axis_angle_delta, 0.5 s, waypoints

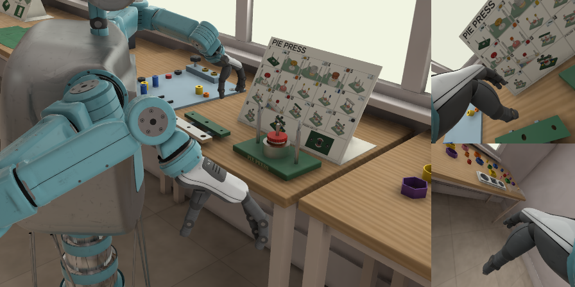R 271 -479 222, 0 0 -100, 96 -29 0, 96, tips 15 -12 123, 21 106 124, 4 106 125. L 444 391 128, 1 1 -100, -79 -61 -2, 66, tips 15 -6 124, 24 -87 126, 6 -87 125. Base. Camera 153 -1137 710, 14 89 -44, 99 -15 1

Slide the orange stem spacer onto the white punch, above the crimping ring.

right position: 0.0 0.0 0.0; rotation: -0.92 0.36 -0.16 0.1
left position: -3.7 19.7 -1.6; rotation: 0.09 -0.11 -0.99 4.6; gripper: 6.6; thumb: 0.0 0.0 0.0; index: 0.0 0.0 0.0; middle: 0.0 0.0 0.0
base: 0.0 0.0 0.0
